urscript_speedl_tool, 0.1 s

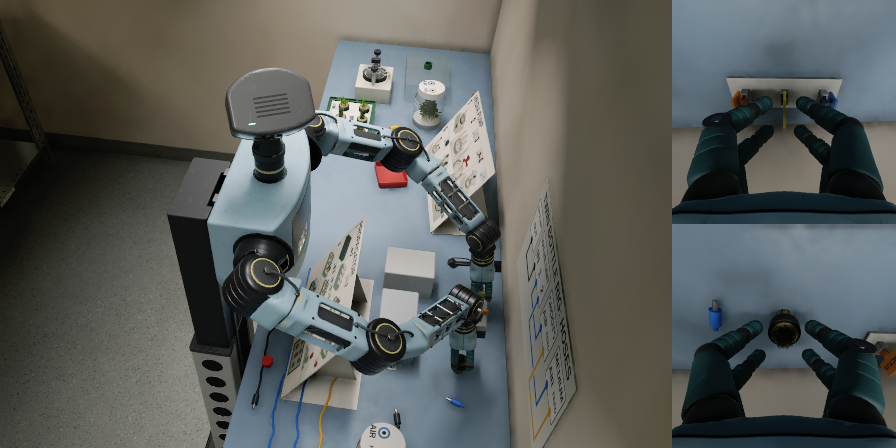R 352 1360 870, 13 99 -2, 14 0 99, 43, tips 19 -29 131, 19 29 131, -19 29 131, -19 -30 131. L 438 1358 1078, 17 99 -3, 20 0 98, 23, tips 19 20 131, 19 -19 131, -19 -20 131, -19 20 131. Base. Camera 1425, 2 71 70, 100 -2 0

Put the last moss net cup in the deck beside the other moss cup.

speedl(in_tool([0.003, 0.000, 0.013, 0.00, 0.00, 0.00]), a=5) # right
rq_move(156) # right
set_thumb([0.000, 0.000, 0.000]) # right
set_index([0.000, 0.000, 0.000]) # right
set_middle([0.000, 0.000, 0.000]) # right
set_ring([0.000, 0.000, 0.000]) # right
speedl(in_tool([0.000, 0.010, 0.020, 0.00, 0.00, 0.00]), a=5) # left
rq_move(201) # left
set_thumb([0.000, 0.000, 0.000]) # left
set_index([0.000, 0.000, 0.000]) # left
set_middle([0.000, 0.000, 0.000]) # left
set_ring([0.000, 0.000, 0.000]) # left
set_base([0.000, 0.000, 0.00])
